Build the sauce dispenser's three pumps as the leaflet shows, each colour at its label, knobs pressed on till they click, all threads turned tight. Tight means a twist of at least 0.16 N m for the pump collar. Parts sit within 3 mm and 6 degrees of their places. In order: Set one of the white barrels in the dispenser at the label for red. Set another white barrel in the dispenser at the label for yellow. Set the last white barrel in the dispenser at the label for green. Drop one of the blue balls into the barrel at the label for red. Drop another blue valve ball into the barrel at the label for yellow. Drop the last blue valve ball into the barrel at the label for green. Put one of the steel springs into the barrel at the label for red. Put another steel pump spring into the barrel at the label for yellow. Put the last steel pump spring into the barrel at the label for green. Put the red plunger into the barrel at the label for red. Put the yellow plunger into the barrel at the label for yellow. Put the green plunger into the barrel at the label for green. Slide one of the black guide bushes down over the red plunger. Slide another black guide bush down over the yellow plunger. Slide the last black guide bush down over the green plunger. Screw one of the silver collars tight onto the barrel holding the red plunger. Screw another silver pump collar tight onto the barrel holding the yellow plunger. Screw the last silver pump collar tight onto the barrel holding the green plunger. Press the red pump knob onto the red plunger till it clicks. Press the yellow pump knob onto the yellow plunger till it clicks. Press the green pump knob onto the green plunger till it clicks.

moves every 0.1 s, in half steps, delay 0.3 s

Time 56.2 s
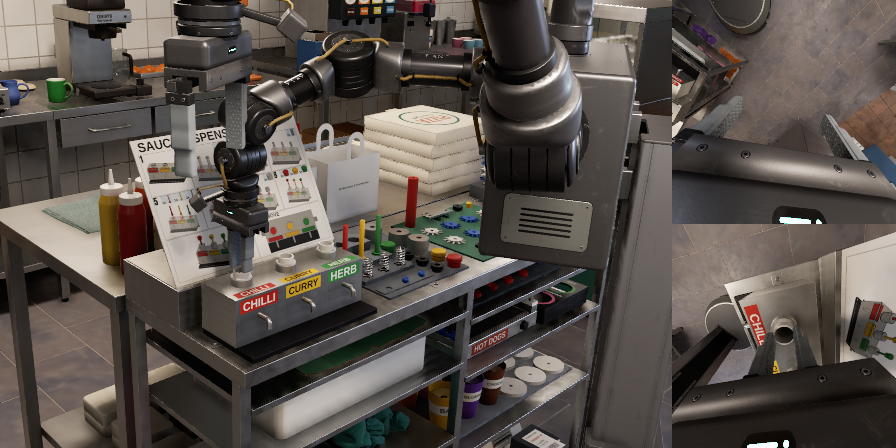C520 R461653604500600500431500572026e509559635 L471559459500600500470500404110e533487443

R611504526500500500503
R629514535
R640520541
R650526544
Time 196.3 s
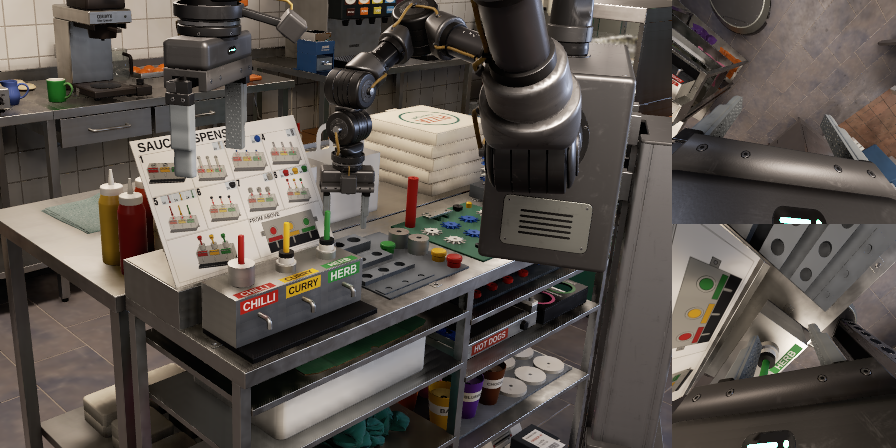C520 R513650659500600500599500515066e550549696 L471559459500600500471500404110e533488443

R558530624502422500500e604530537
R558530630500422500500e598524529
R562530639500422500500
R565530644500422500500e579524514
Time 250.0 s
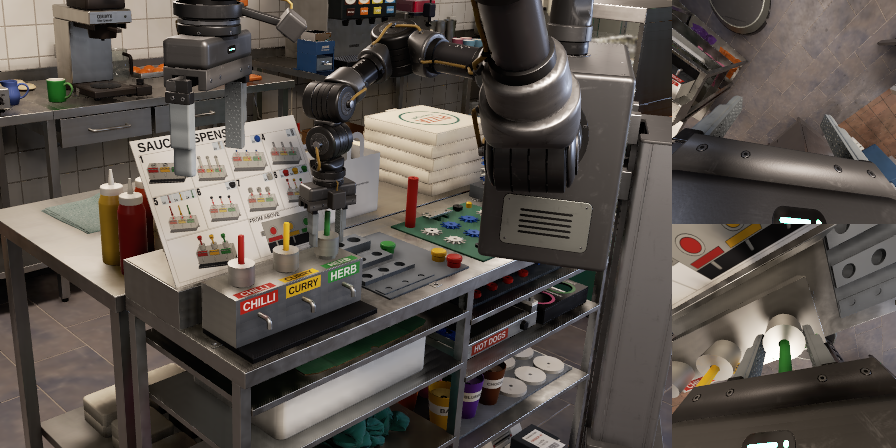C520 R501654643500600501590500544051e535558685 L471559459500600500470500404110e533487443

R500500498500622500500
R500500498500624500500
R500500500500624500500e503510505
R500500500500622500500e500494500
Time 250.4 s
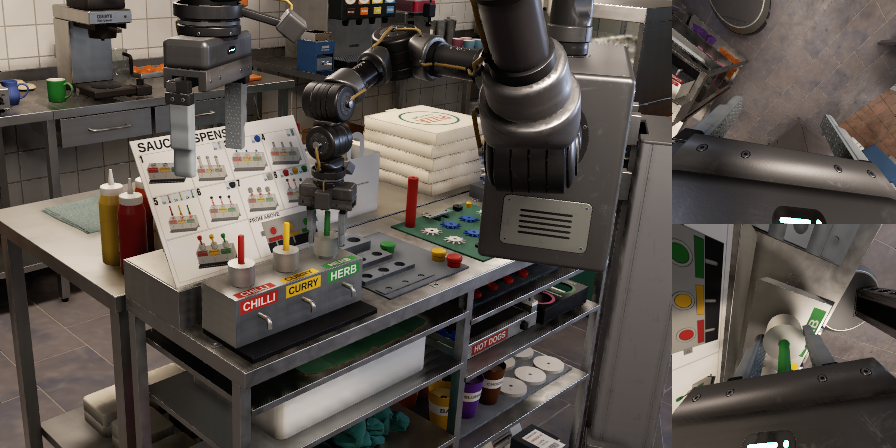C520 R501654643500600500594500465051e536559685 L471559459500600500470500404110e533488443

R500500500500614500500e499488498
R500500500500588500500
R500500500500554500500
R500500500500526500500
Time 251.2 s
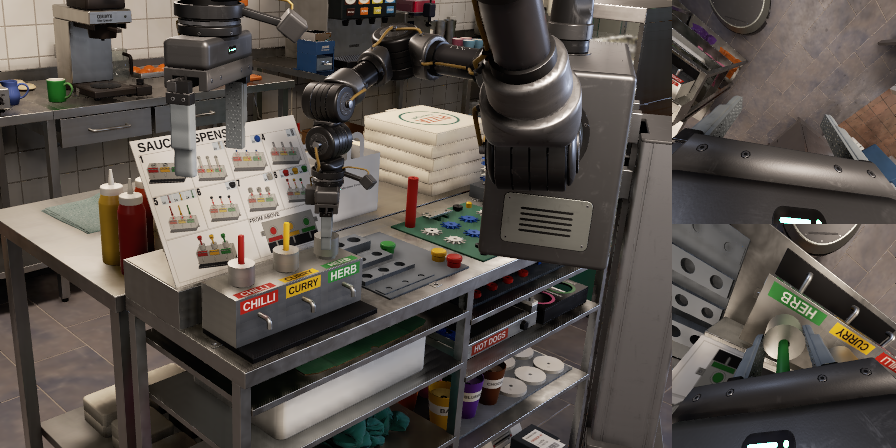C520 R501654642501600500495500400051e536560685 L471559459500600500470500404110e533487443

hold
hold
hold
R500500500500480500500
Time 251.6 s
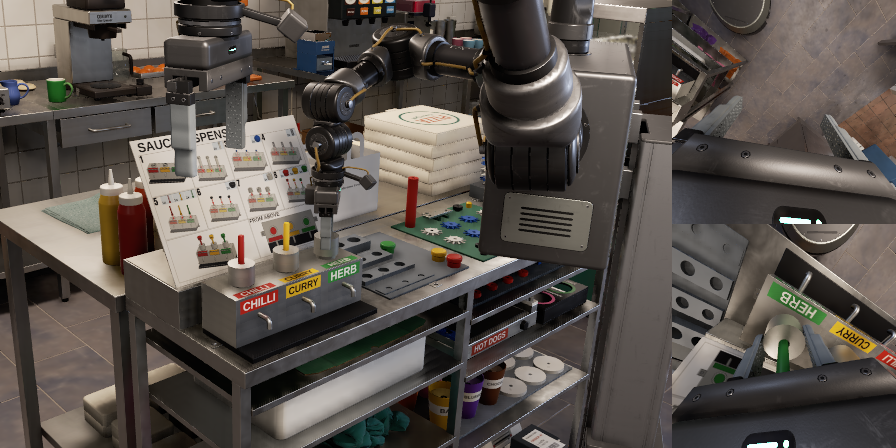C520 R501654642501600500494500400058e536560685 L471559459500600500470500404110e533487443

R500500500500452500500
R500500500500420500500
R500500500500396502500e497484495
R500500500500384502500
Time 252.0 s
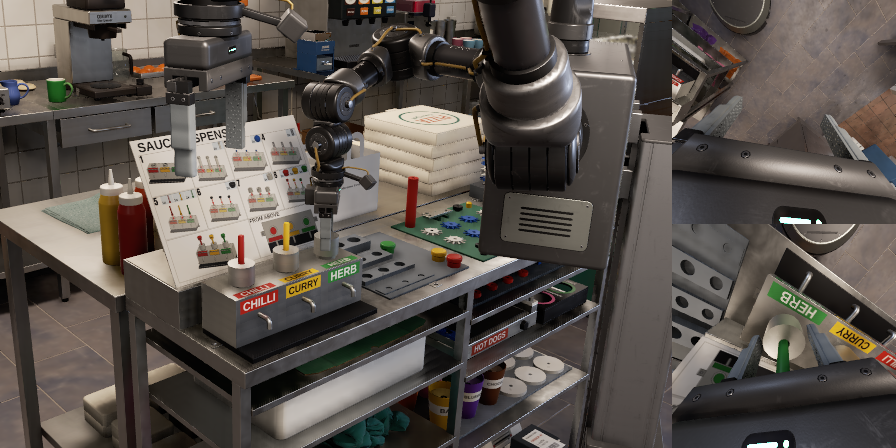C520 R501654642501600500498500400062e536560685 L471559459500600500470500404110e533487443

R502498500500378500500
R502498500500378500500
R502500500500378500500e494478492
R500500500500378500500
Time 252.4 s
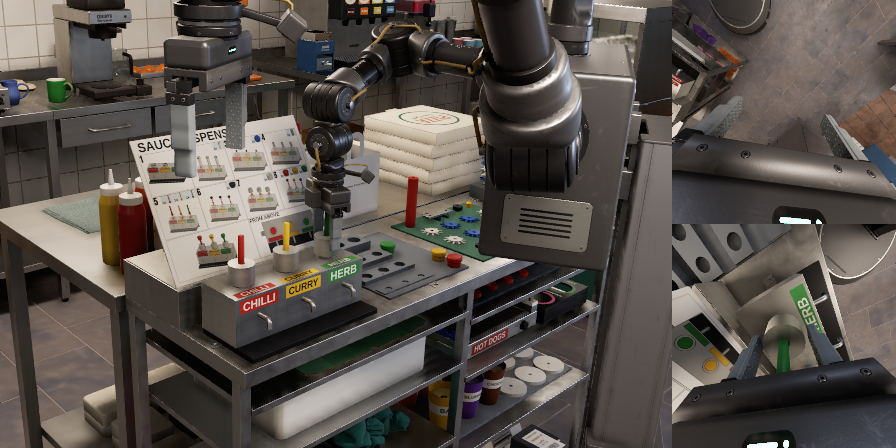C520 R501654643500600500557500418062e535558685 L471559459500600500470500404110e533488443

R498498500502376500500
R500502500502378500500
R500500500500380500500
R500500500500380500500e498484493
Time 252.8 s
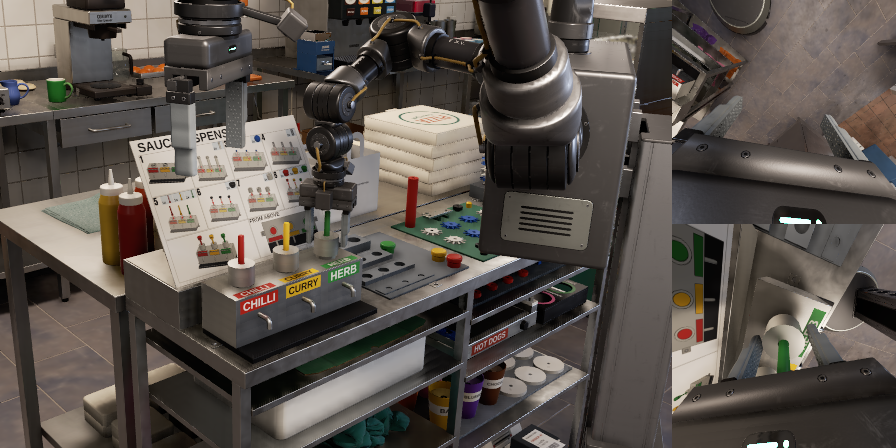C520 R501654643500600500599500486062e534554683 L471559460500600500471500404110e533487443

R500500500500376500500
R502500500500376500500
R500496500500376500500e501498502
R500500500500380500500
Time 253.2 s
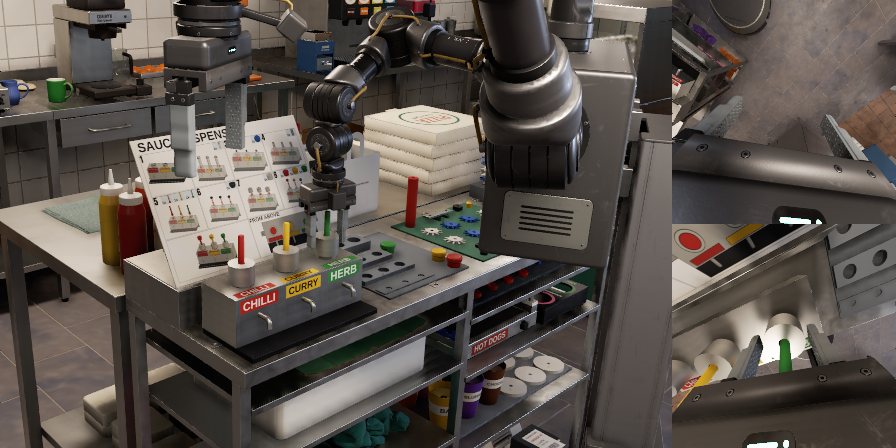C520 R501654642500600501577500563062e533551682 L471559459500600500470500404110e533487443

R500500500500380500500
R500500500500378500500e501502502
R500500500500376500500
R502502500500378500500
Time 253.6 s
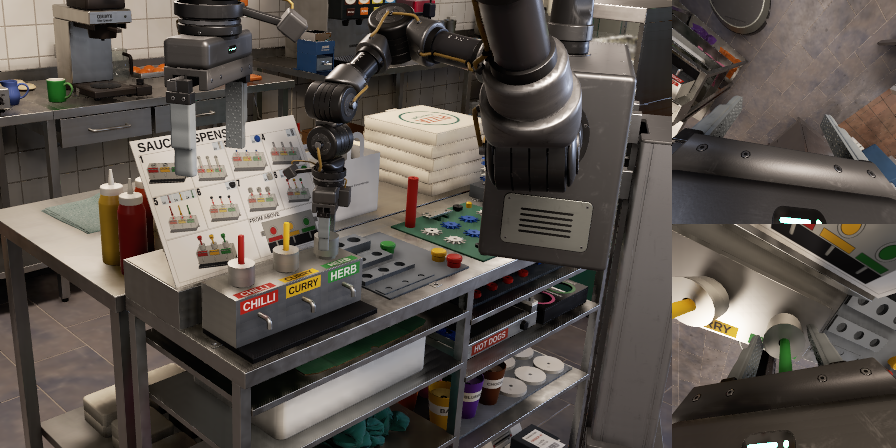C520 R501654642500600500505500600062e533550682 L471559459500600500470500404110e533487443

R500500500500380500500
R500498500500398500500
R500498500500428500485
R500500500500460500500
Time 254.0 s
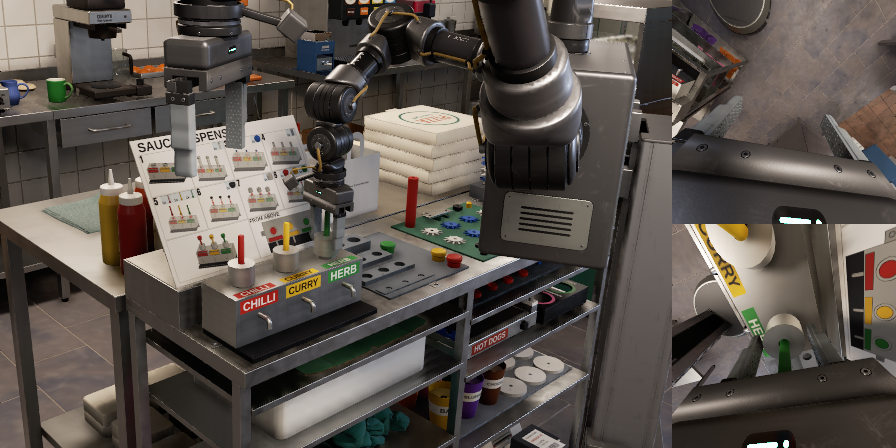C520 R501654642499600500431500572062e533550682 L471559459500600500471500404110e533487443

hold
hold
hold
R502500500498520500495
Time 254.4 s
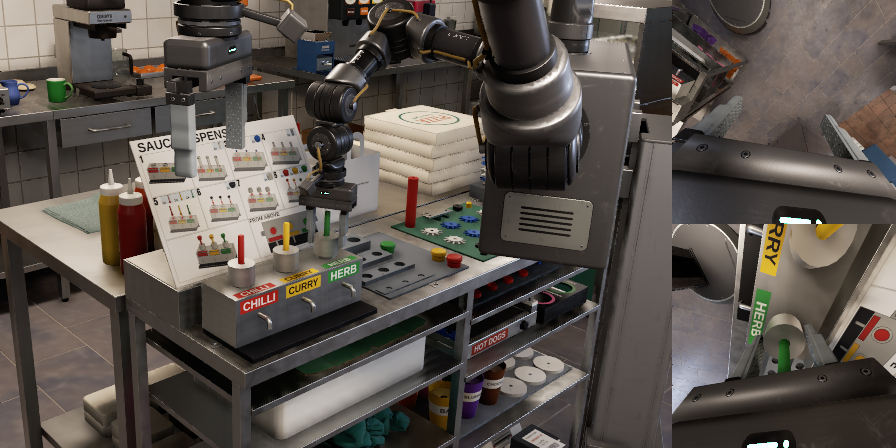C520 R501654642499600500404500527051e533548681 L471559459500600500470500404110e533487443

R502500500498548500500
R502500500500580500500
R502500500500604498500e501512502
R502500500500616500500
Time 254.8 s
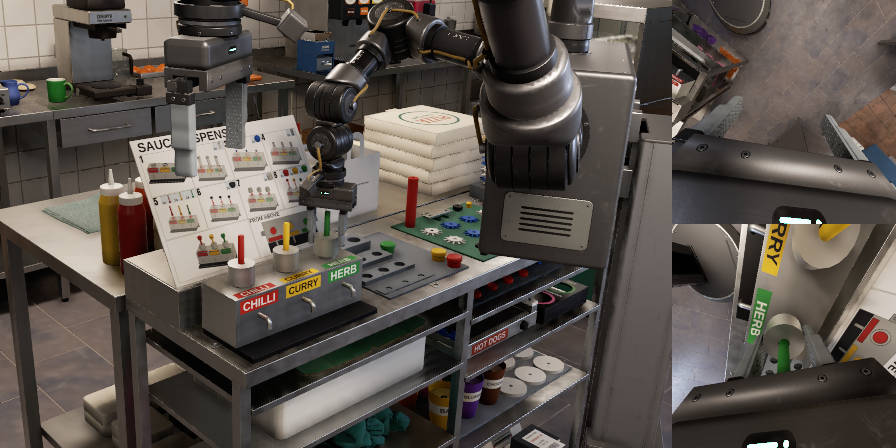C520 R501654642499600500404500529051e533548681 L471559459500600500470500404110e533487443

R500500500500622500500
R500500500498624500500e504516507
R500500500498624500500
R500500500500622500500
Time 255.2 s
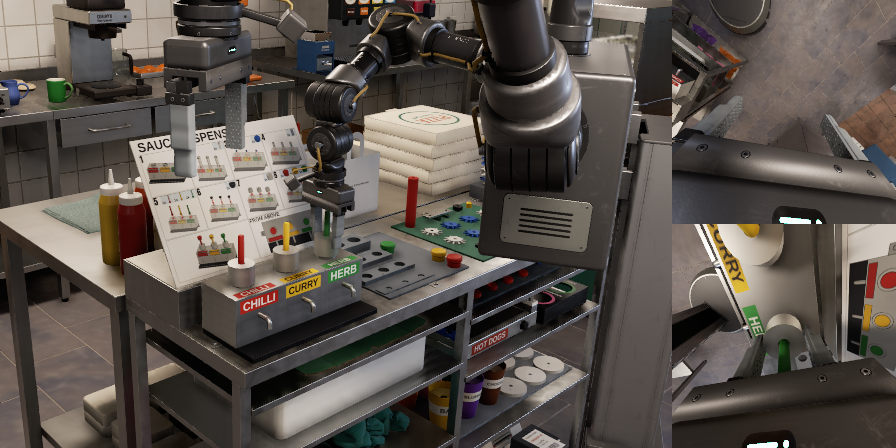C520 R501654642499600500440500580051e534551682 L471559459500600500470500404110e533488443

R502500500500622500500
R502500500498624500500e505514505
R502500500500622500500
R502500500500622500500
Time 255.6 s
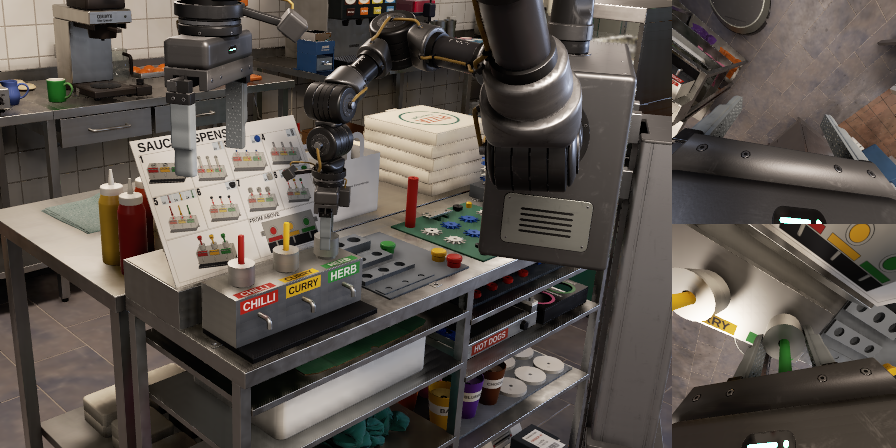C520 R501654642500600501517500598051e534554683 L471559459500600500470500404110e533487443

R502500500500622502500
R502500500500622500500e503516503
R500500500500622500500
R500500500500624500500
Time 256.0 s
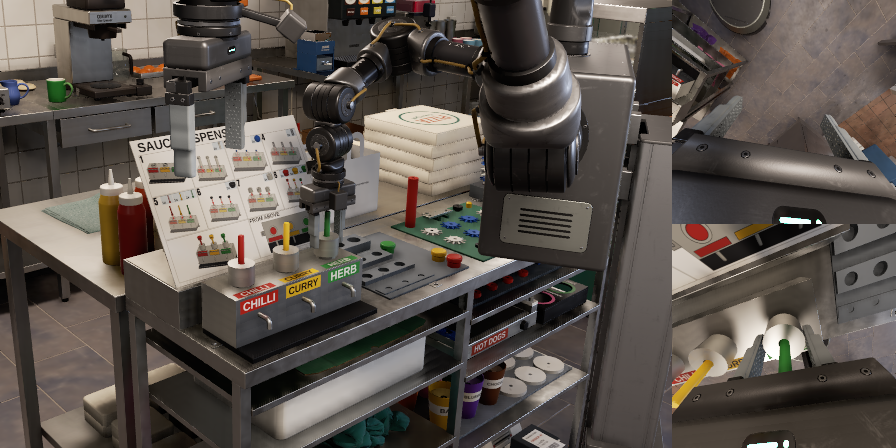C520 R501654643500600501584500554051e535557684 L471559459500600500470500404110e533488443

R500500500500624500500e500500500
R502500500500622500500e499488498 Le499500498
R502500500500622500500
R502500500500622500500
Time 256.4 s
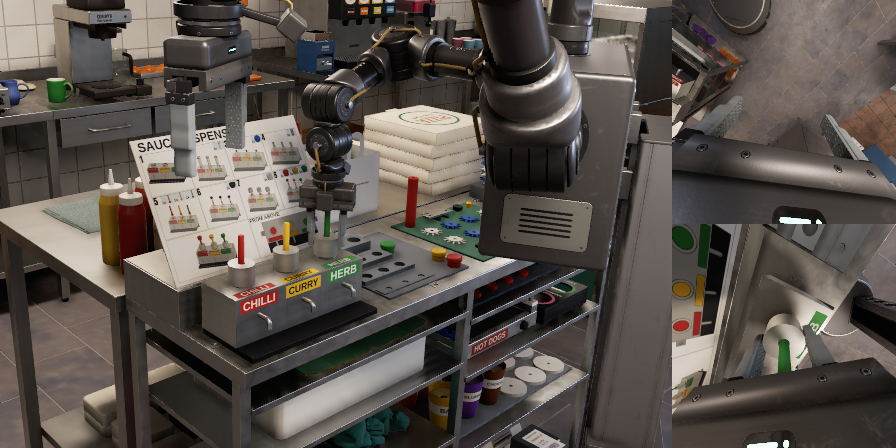C520 R501654643500600501597500475051e536561685 L471559459500600500470500404110e533488443

R502500500500622500500e505514505
R502500500500602500500
R502500500500570500500
R502500500500538500500
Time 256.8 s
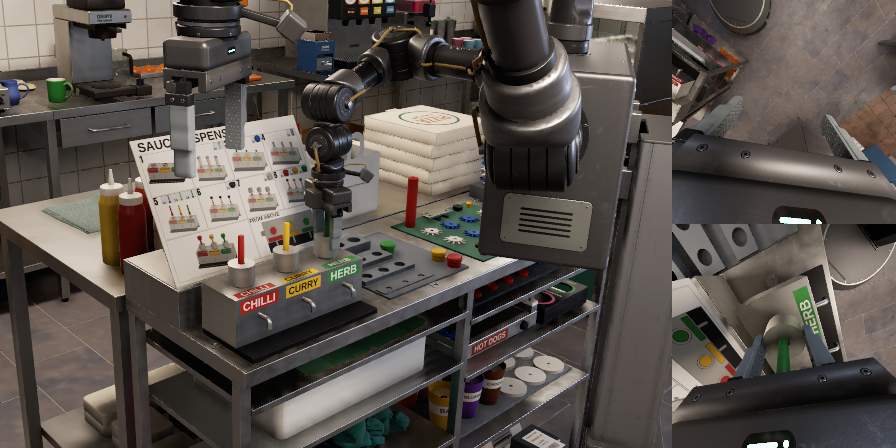C520 R501654642501600500547500412051e536561685 L471559459500600500471500404110e533488443

hold
hold
R502500500500500500511
hold
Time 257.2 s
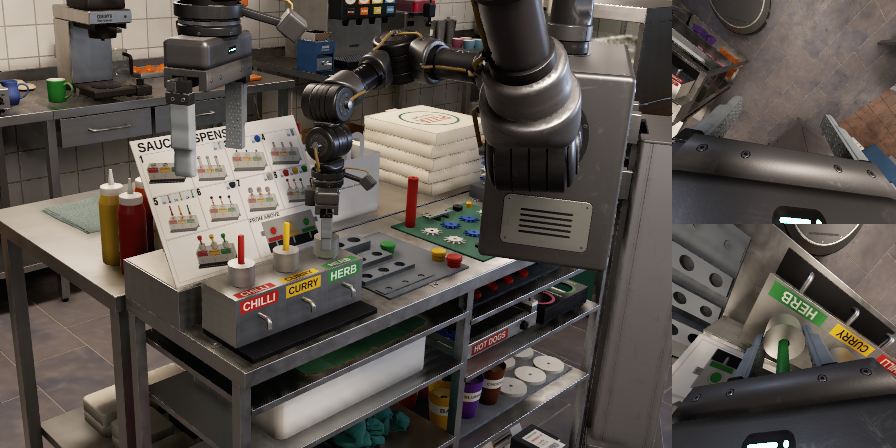C520 R501654642501600500496500400051e536563686 L471559459500600500470500404110e533488443

hold
hold
hold
R498500500500482500500
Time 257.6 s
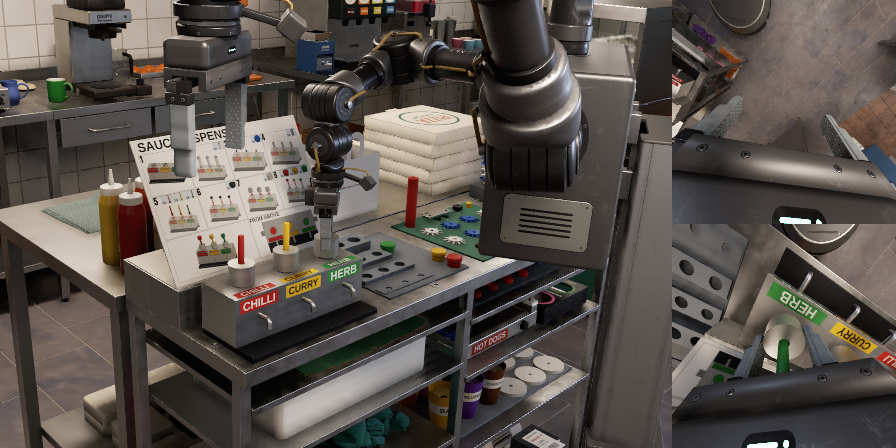C520 R501654643501600500494500400060e536563686 L471559459500600500470500404110e533488443

R498500500500452500500
R500500500500420500500e495482497
R500500500500396500500
R500498500500382500500
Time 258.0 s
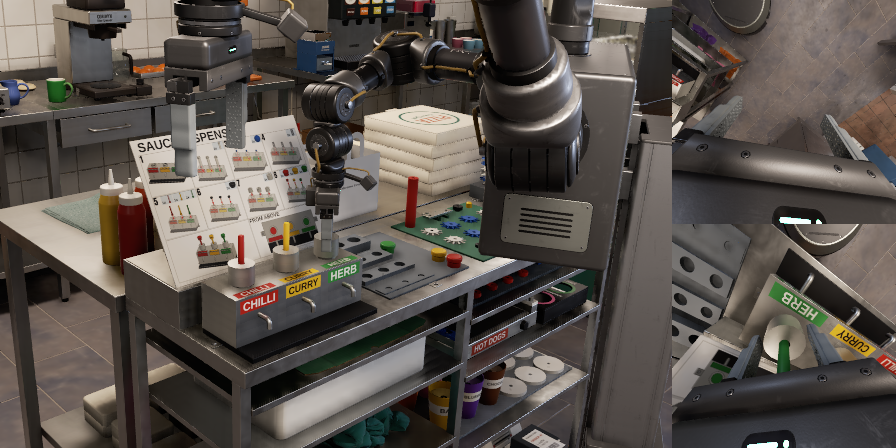C520 R501654643501600500501500400062e536563686 L471559459500600500470500404110e533488443

R500500500500378500500
R500498500500376502500
R500500500500378502500e496482493
R500500500500378500500
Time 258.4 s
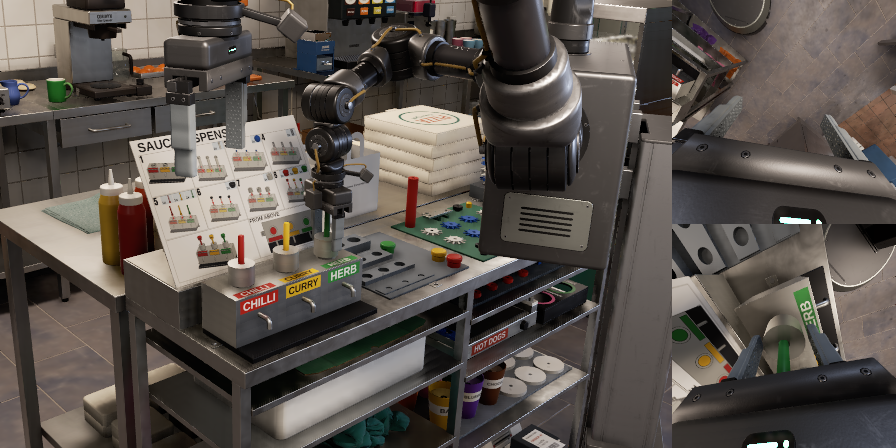C520 R501654643501600500566500425062e536560685 L471559459500600500471500404110e533487443

R500500500500376500500
R500500500500378500500
R500500500500378500500e497482495
R502500500500378500500
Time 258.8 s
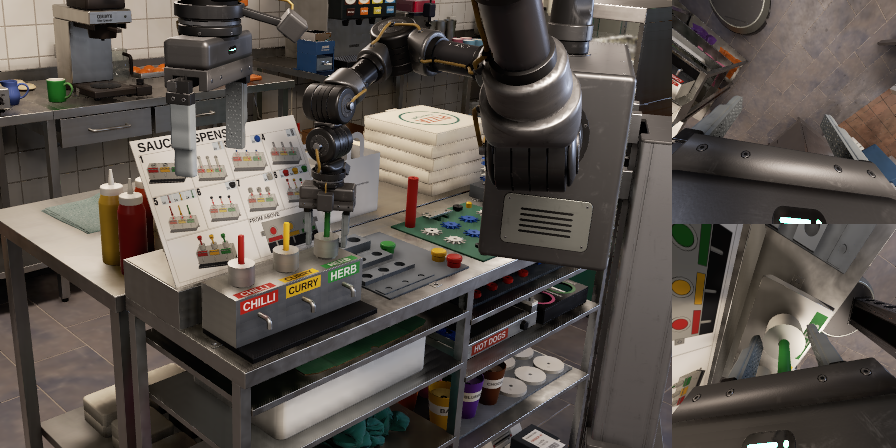C520 R501654643500600500600500497062e535557684 L471559459500600500470500404110e533488443

R500498500500378500500
R500498500500378502500e496480493
R500500500500376502500
R502500500500378500500
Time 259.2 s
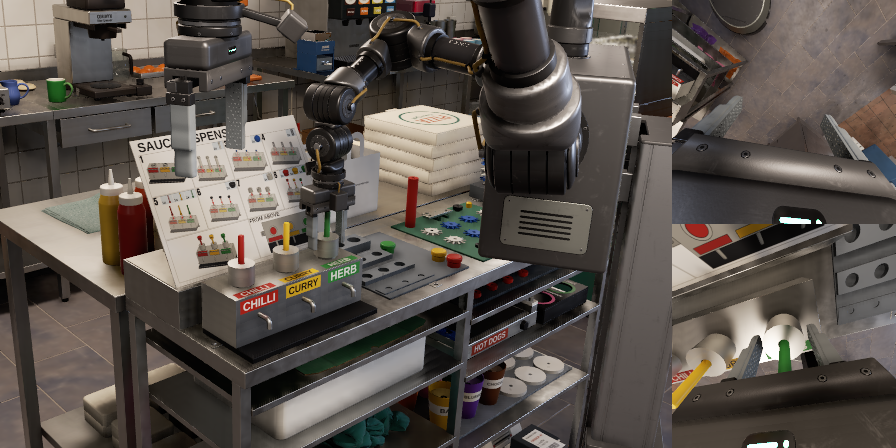C520 R502655643500600500570500571062e534554683 L471559459500600500470500404110e533488443

R500500500500378500500
R498498500500378500500e501502502
R500500500500378500500
R502502500500378500500
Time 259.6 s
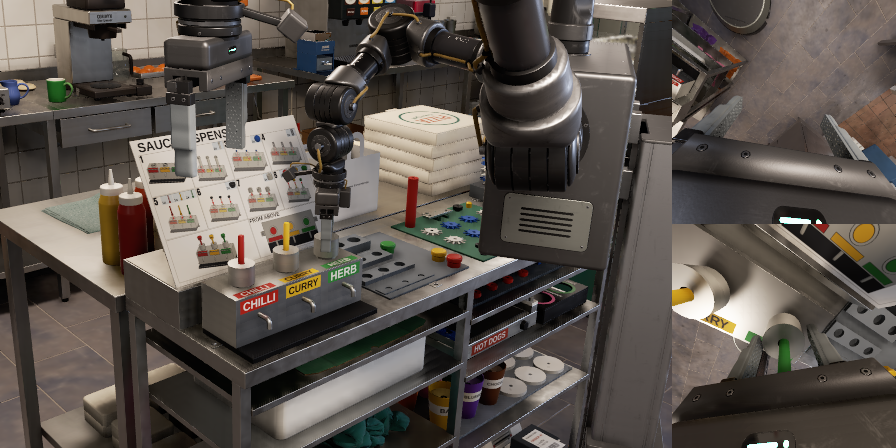C520 R502654642500600500494500600062e533551682 L471559459500600500470500404110e533488443

R500500500500376500500e501502502
R502500500500378500500
R502500500500378500500
R500498500500398500500
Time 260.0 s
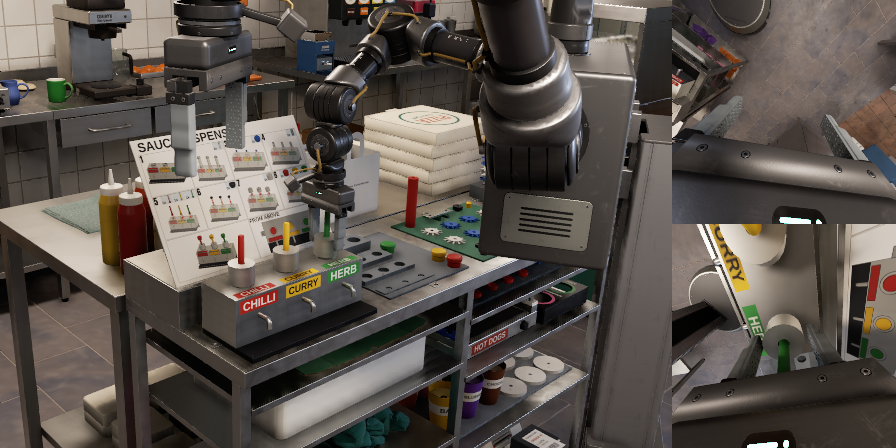C520 R501654643500600500423500564062e533550682 L471559459500600500470500404110e533488443

R500500500500430500485
R500500500500462500500
R500500500500484500500
hold
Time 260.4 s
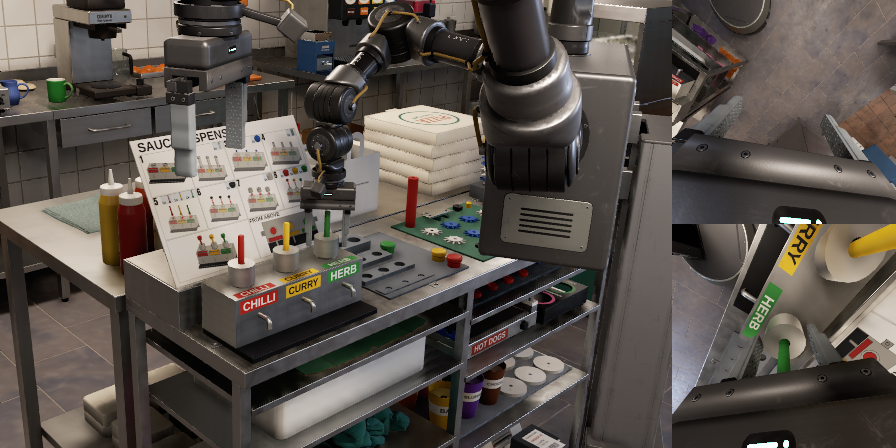C520 R501654642500600500400500495062e533550682 L471559459500600500470500404110e533488443

hold
R500500500500518500500
R500500500500548500495
R500500500500582500500
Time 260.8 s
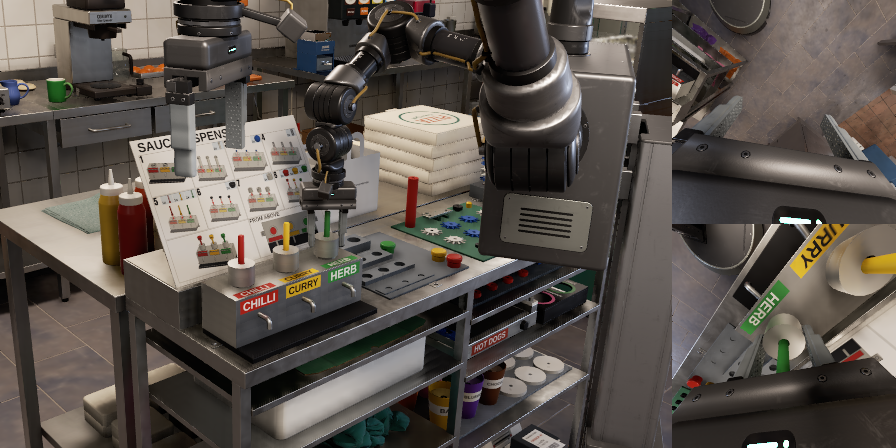C520 R501654643500600500401500483051e533549681 L471559459500600500470500404110e533488443

R500500500500604500500e504512507
R500500500500616500500
R500500500500620500500
R500500500500622500500e504512507
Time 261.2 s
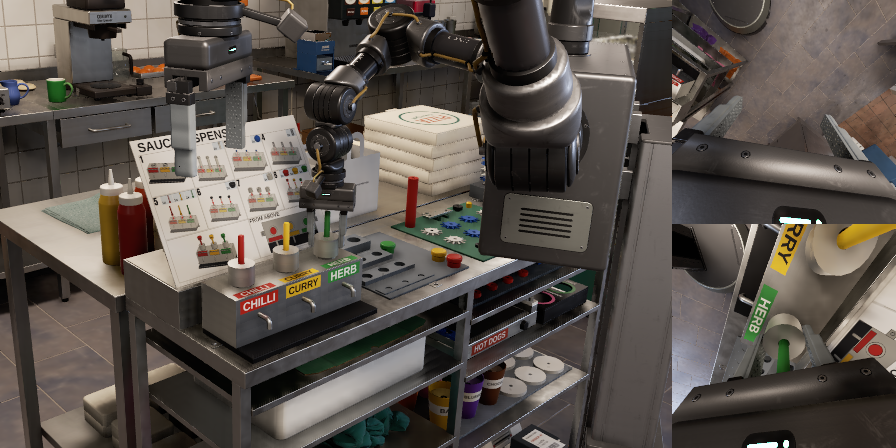C520 R501654643500600500402500521051e533551682 L471559459500600500470500404110e533488443

R500500500500622500500
R500500500500624500500
R500500500500624500500
R500500500500622500500
